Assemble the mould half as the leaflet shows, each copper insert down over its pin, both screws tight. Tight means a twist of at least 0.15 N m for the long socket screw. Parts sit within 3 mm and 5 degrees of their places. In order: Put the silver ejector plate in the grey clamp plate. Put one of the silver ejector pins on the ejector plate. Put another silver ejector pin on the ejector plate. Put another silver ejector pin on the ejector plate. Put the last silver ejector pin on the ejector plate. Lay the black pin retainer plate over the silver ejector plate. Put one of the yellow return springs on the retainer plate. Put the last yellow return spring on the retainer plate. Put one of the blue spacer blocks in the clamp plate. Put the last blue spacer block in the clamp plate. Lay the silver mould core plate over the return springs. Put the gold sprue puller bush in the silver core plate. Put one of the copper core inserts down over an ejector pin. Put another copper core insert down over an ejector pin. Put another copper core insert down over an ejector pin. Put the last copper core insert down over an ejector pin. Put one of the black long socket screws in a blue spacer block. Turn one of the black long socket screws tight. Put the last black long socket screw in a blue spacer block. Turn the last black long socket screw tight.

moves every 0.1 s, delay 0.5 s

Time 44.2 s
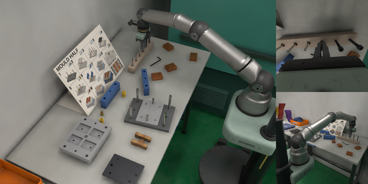C546 R507765600500600500543500590005e574695539

R506494438e512454454
R506500435
R506500434
R506500434
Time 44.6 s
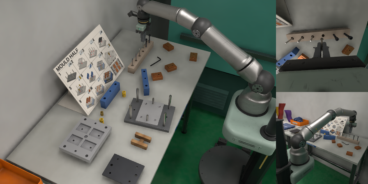C546 R507750596500600500543500590005e576689536

R506500435
R506500435
R506500435
R506500435
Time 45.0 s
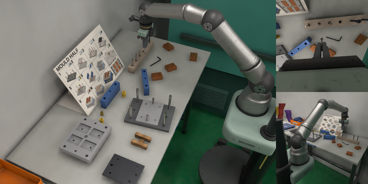C546 R510745566500600501543499590005e583665513

R506500435
R505500435
R505500435
R506500435
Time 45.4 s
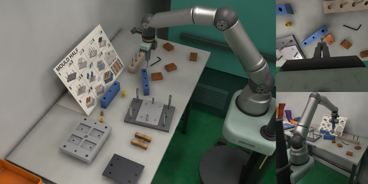C546 R512745541500600501543499590005e589657502

R506500435
R506501435
R506506437
R505521447
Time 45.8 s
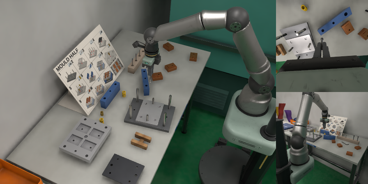C546 R514745512500600501543499590005e595651491

R503535461
R501536479
R501528492
R501514499
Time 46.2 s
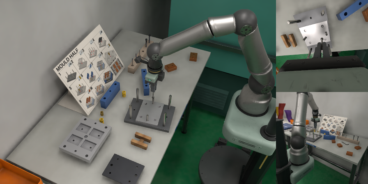C546 R517745483500600501543499590005e599649482

R500504501
hold
hold
hold
